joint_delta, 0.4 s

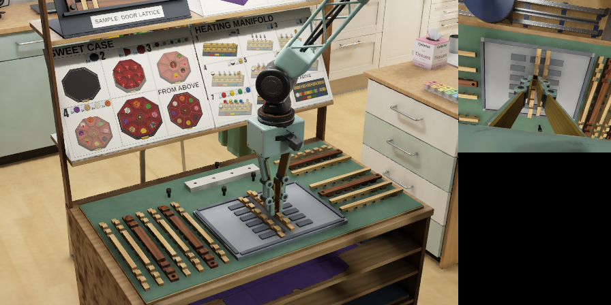R joints -42 38 106 0 36 42, 587 501 67, -1 0 -100, 0 100 0, 11. Torso joints 87. Base. Camera -620 1306 950, 78 -43 -45, -49 -87 0

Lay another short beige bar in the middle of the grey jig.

R500503502498494501489 B500500500
